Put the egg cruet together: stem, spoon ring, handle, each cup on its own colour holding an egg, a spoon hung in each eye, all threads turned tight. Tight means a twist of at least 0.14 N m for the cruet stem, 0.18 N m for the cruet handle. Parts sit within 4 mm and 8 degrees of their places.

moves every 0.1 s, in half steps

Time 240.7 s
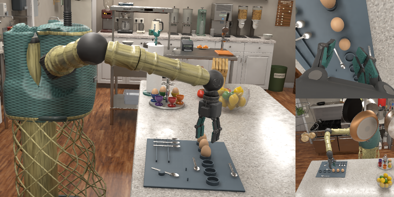C516 R568641602500600500579500438059e454554580

R499498504
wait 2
R499500503
hold
R501502502
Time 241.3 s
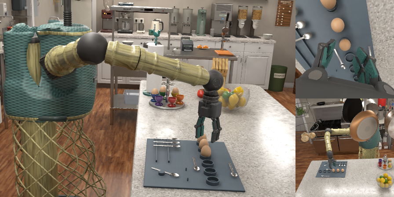C516 R568641602500600500579500438059e454554580

R501516502
R501532502
R501550502
R501558502e512526498
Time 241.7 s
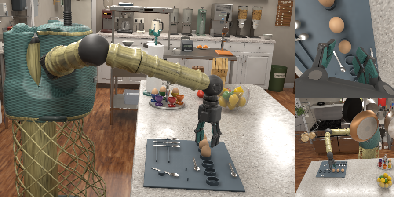C516 R568648602500600500579500438059e456556580

R499548503
R498530501
R498514501500498500500
hold
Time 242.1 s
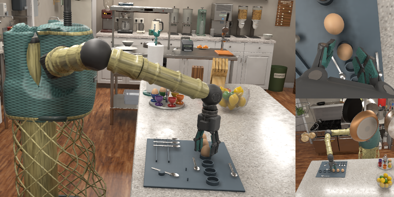C516 R568656602500600500579500439059e457559580

R501498502
R501498502500500500480
hold
hold
